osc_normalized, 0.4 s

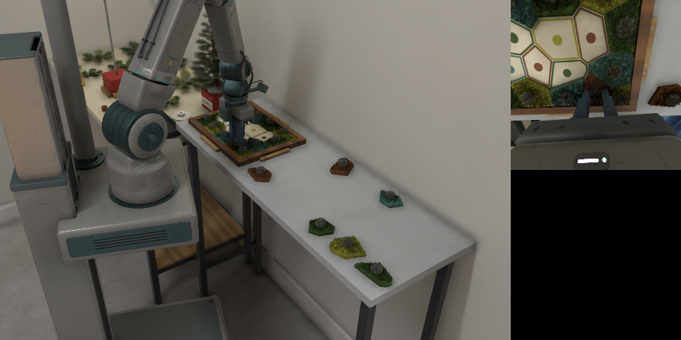R 333 263 813, 0 0 -100, 40 -92 0, 21. Camera 96 -1091 1621, 17 81 -55, 98 -21 -1

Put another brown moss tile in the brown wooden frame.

[-0.002, 0.003, 0.002, 0.000, 0.000, 0.000, 0.34]
